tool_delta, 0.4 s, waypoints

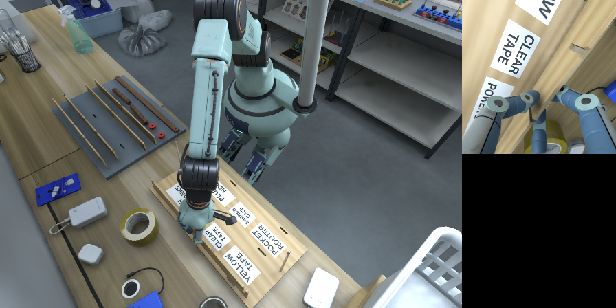R -101 736 316, -13 99 -11, -74 -17 -65, 10, tips 0 -7 145, 14 8 146, -14 9 147. Base. Camera 810, 0 78 63, 100 0 0

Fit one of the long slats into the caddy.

R499502507503500499490t500515490i496488496m504488496 B500500500
